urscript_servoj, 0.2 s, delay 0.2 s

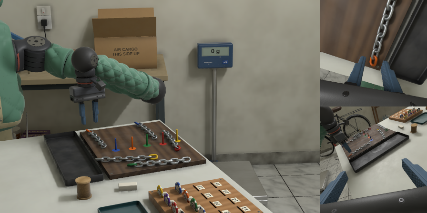R joints 49 43 -26 128 -102 65 9, 687 -110 186, 46 80 -39, 85 -53 -7, 110. L joints 66 48 -49 115 -98 116 60, 706 260 52, 3 1 -100, 2 -100 -1, 32. Torso joints 444. Camera 2373 -289 617, -86 42 -29, 45 89 -2
servoj([0.8602, 0.7577, -0.4591, 2.2400, -1.7859, 1.1373, 0.1613]) # right
rq_move(0) # right
servoj([1.1563, 0.8390, -0.8631, 1.9991, -1.7182, 2.0175, 1.0391]) # left
rq_move(180) # left
set_torso([0.444])

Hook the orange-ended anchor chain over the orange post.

servoj([0.8617, 0.7575, -0.4586, 2.2397, -1.7847, 1.1382, 0.1617]) # right
servoj([1.1739, 0.8404, -0.8910, 1.9816, -1.6830, 2.0131, 1.0551]) # left
